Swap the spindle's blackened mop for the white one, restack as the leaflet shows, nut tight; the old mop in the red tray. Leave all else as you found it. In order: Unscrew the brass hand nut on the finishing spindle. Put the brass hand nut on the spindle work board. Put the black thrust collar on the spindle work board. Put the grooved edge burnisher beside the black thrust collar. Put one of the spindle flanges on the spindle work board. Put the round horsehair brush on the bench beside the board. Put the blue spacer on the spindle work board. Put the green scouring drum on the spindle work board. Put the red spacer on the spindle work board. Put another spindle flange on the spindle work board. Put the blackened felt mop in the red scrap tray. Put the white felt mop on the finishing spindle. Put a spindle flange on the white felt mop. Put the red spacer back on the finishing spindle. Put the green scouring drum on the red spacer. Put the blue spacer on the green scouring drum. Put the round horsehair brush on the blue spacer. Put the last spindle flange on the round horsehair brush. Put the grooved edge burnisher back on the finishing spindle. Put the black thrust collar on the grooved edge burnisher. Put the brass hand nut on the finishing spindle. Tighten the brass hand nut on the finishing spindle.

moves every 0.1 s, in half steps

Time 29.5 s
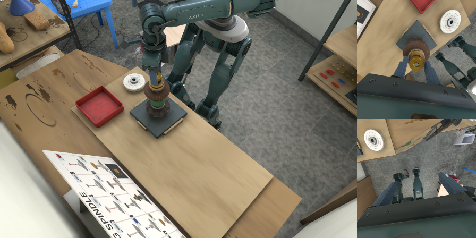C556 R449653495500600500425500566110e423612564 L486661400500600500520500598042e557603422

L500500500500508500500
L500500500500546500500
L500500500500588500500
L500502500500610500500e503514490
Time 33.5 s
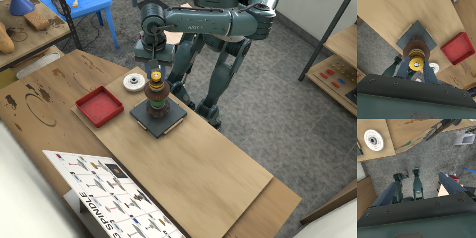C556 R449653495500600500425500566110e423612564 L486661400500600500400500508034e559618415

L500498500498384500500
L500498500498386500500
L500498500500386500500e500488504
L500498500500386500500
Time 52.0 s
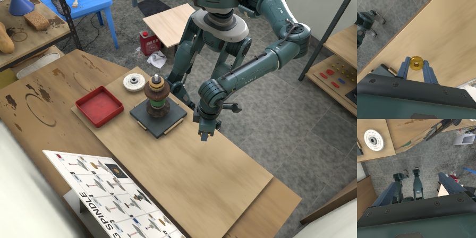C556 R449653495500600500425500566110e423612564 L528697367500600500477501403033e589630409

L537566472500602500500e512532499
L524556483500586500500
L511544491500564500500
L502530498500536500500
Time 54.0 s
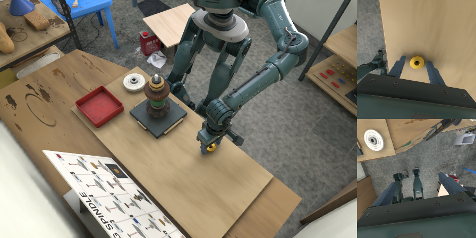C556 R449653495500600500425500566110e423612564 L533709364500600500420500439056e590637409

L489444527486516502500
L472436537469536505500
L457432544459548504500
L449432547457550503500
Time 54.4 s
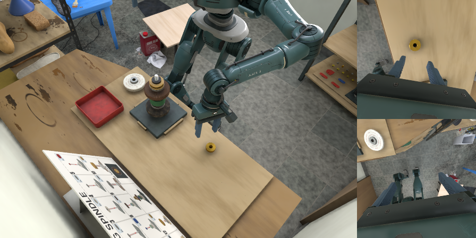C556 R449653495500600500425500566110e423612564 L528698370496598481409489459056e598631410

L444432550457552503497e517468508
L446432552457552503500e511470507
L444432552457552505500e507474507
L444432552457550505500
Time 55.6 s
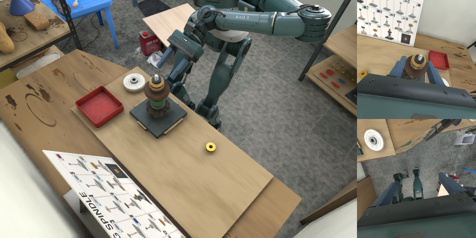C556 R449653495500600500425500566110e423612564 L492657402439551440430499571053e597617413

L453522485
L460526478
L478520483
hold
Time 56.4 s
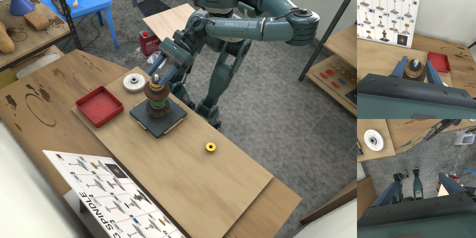C556 R449653495500600500425500566110e423612564 L484662398437550441431500573043e590619411

L500498498500500500475
L500498498
hold
hold
L500498500
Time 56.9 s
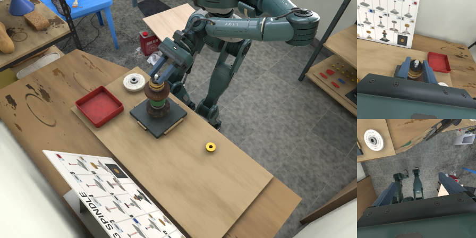C556 R449653495500600500425500566110e423612564 L484661398437550441431500573031e590619411

L500480500
L500456498
L503440494
L506440487
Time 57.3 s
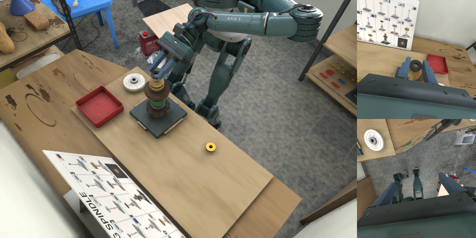C556 R449653495500600500425500566110e423612564 L484654398437550441431500573031e591616412

L514460463
L523484440
L525516420500498502500
L522542412
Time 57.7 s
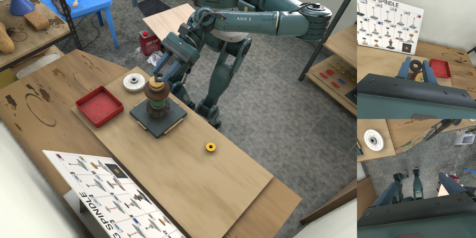C556 R449653495500600500425500566110e423612564 L488650386437550440431500573031e598617413

L516564413500494500500e509528495
L511574421500492500500
L506580428500492500500
L503584432500492500500
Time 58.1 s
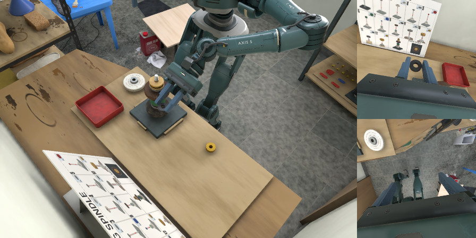C556 R449653495500600500425500566110e423612564 L491662371439550438428500570031e598624411

L503586432498492500500
L501586432498492500500
L503586436500492500500
L502588442500492500500
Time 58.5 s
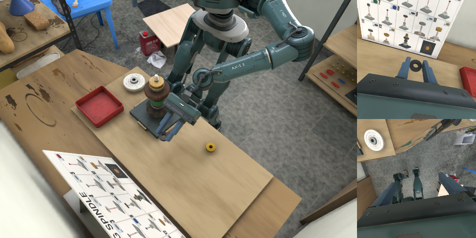C556 R449653495500600500425500566110e423612564 L491683354444550434424500565031e592633409

L500588460
L500588480
L501582492
L500574500
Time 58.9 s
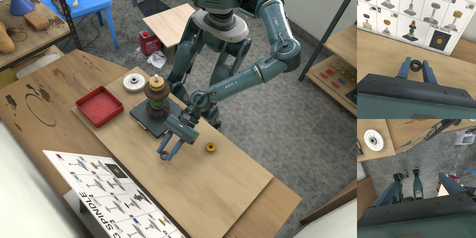C556 R449653495500600500425500566110e423612564 L492701348445550433423500563031e587644408

L500554502
L498534502
L500516500
hold
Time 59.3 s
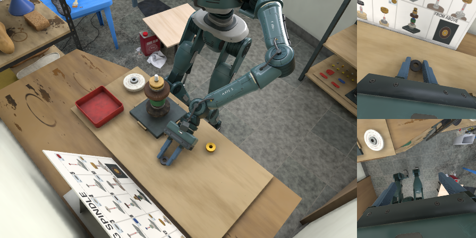C556 R449653495500600500425500566110e423612564 L492709348445549433422500563031e585649409

hold
L500500500500500500500
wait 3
L500502500500500500510
L500500500500500500506
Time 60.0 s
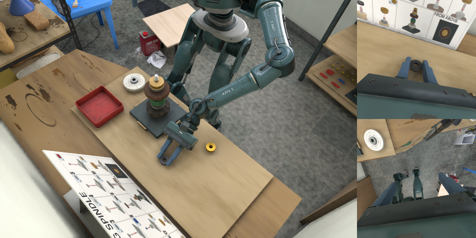C556 R449653495500600500425500566110e423612564 L492709348445549433422500563035e585649409

hold
hold
L502496502500500500533
L507478511502500498500
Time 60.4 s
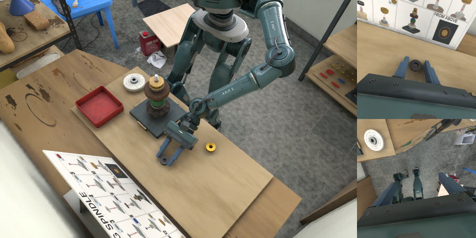C556 R449653495500600500425500566110e423612564 L492709349445550433422500563044e585649409

L514454524
L519430544500502500500
L527422561500504500500
L529420570500506500500
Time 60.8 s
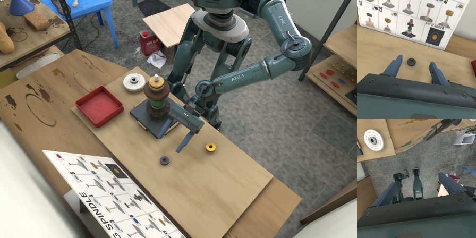C556 R449653495500600500425500566110e423612564 L496696357444550434423500564070e595641409

L528422574500506500500
L528420577500506500500
L526420575
L526420575500504500500
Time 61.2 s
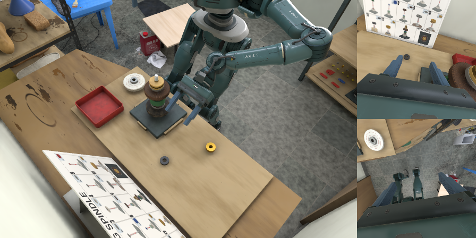C556 R449653495500600500425500566110e423612564 L503677375442550436426500567070e607634412

L524424577500506500500
L511430582500506500500
L491442584500506500500e494472501
L461464584500506500500e457468487
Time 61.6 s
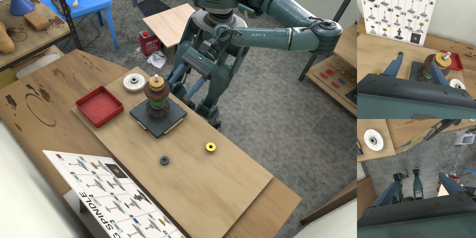C556 R449653495500600500425500566110e423612564 L504665391439550438429500570070e612630415

L438484574500506500500
L429500546
L430510514502502500500
L441514491
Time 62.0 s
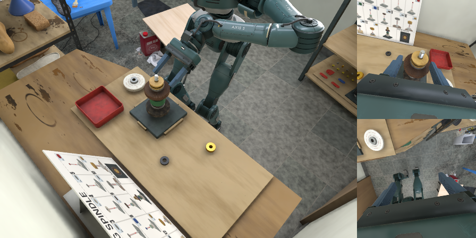C556 R449653495500600500425500566110e423612564 L489664400437550440431500572070e596626411

L456514481
L475508485
hold
hold
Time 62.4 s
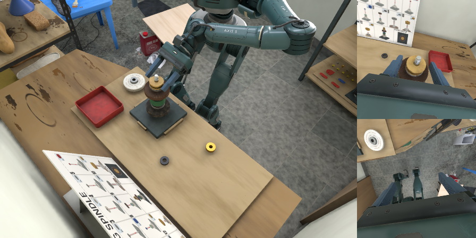C556 R449653495500600500425500566110e423612564 L484666398437550440431500572070e590626410

hold
hold
L500500500500500500468
hold
hold
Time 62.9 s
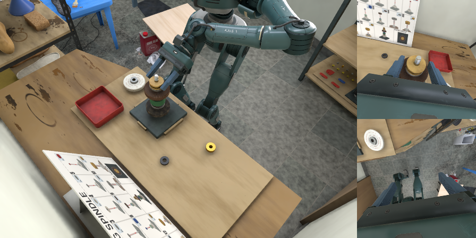C556 R449653495500600500425500566110e423612564 L484666398437550440431500572056e590626410

hold
hold
hold
L500494500
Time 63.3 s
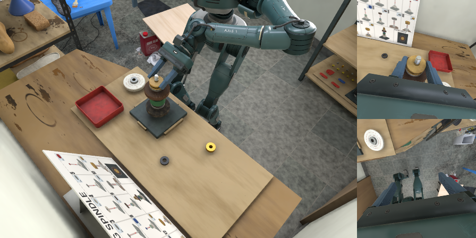C556 R449653495500600500425500566110e423612564 L484666398437550440431500572047e590626410

L500474500
L500450500
L500428498
L503422494
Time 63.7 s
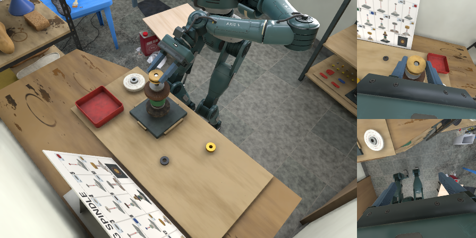C556 R449653495500600500425500566110e423612564 L484656398437550441431500572047e591622411

L510440481
L518472464e527488507
L528502445
L533528433
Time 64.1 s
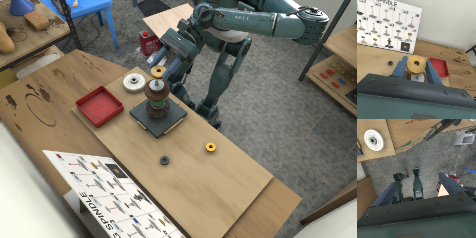C556 R449653495500600500425500566110e423612564 L488649391437550441431500572047e597620412

L533558437498496500500
L528580445498492500500
L525590452500492500500
L525592454500494500500
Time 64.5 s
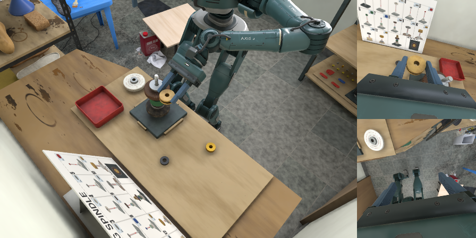C556 R449653495500600500425500566110e423612564 L494664379440550438428500570047e602628412

L525592456500494500500
L523594458500492500500
L523594456500492500500
L523594456500492500500
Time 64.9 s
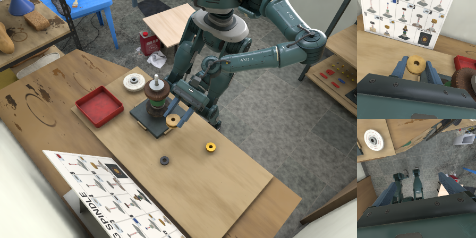C556 R449653495500600500425500566110e423612564 L499681370443550435425500566047e603637411

L525592458500494500500e490532497
L522590464500494500500
L515578473
L508566485500498500500
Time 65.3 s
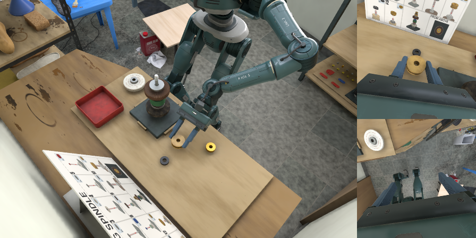C556 R449653495500600500425500566110e423612564 L503703361446550433422500563047e601644411

L503546494
L500526500
L500510500
hold
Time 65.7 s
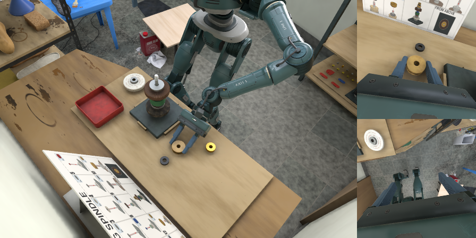C556 R449653495500600500425500566110e423612564 L504709361446550432422500562047e600648411

hold
L502504500500500498510
L502504500500500498506
L500500500500500500519
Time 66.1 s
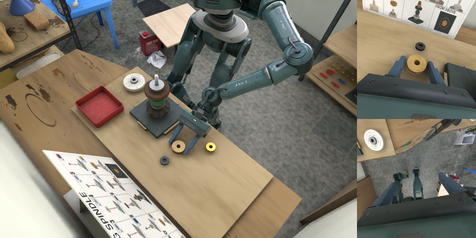C556 R449653495500600500425500566110e423612564 L504710361446550432422500562057e599648410

L502482502
L505458507500500500513
L508432519
L508410535500502500500
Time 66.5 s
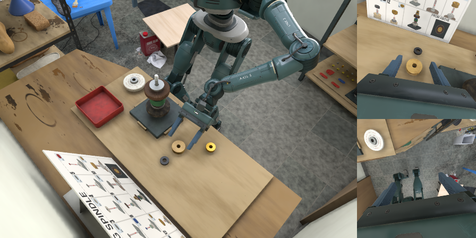C556 R449653495500600500425500566110e423612564 L505699364446550432422500563072e603644411

L508404553500504500500
L507408565500506500500
L506412571500508500500
L506410571500508500500e531468513
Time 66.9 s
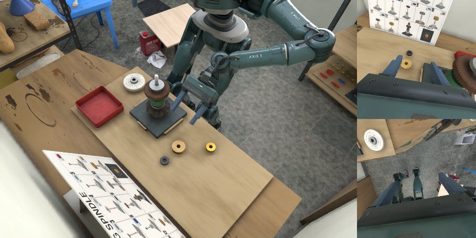C556 R449653495500600500425500566110e423612564 L507679377443550435425500566072e611637414

L498416574500508500500e519470508
L485424581500508500500e496468502
L465448583500508500500
L442468584500508500500
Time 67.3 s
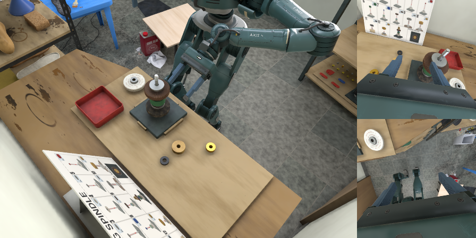C556 R449653495500600500425500566110e423612564 L502666395439550438429500571072e611630414

L429492563500506500500
L426506532500504500500
L433512503
L445514484
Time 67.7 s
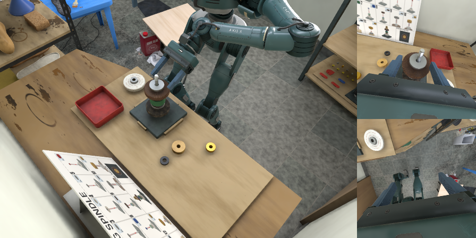C556 R449653495500600500425500566110e423612564 L487667400438550440431500572072e594628410

L466512482
hold
L498500498
hold
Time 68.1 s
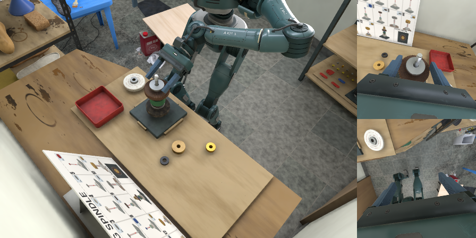C556 R449653495500600500425500566110e423612564 L484668398438550440431500572072e590629409

L500500500500502500468
hold
hold
hold
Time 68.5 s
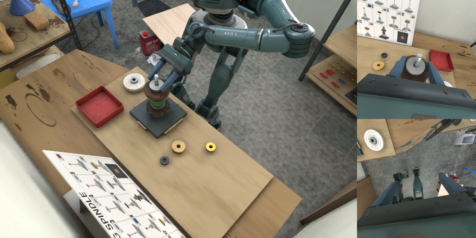C556 R449653495500600500425500566110e423612564 L484668398437550440431500573050e590629409

hold
hold
hold
L500484500
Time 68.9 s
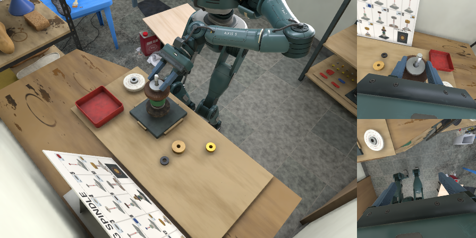C556 R449653495500600500425500566110e423612564 L484668398437550440431500573049e590629409

L500460500
L500432500
L500414498
L505420489
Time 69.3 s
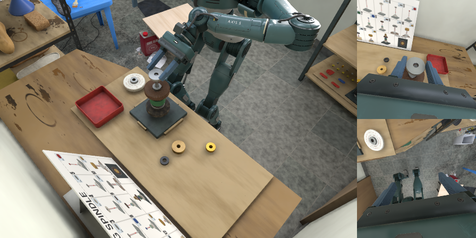C556 R449653495500600500425500566110e423612564 L484653398437550441432500573049e592623410

L511446475e519474508
L524482450500498500500
L534510427
L539538416500496500500
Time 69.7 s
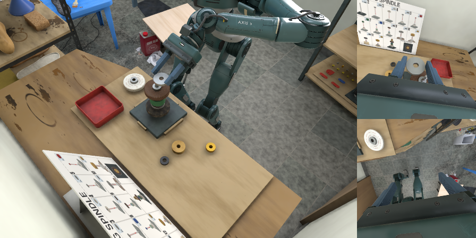C556 R449653495500600500425500566110e423612564 L490650386438550440431500572049e598622412

L539558418500494502500
L536570426500492500500
L536576428500492500500
L534576429500492500500
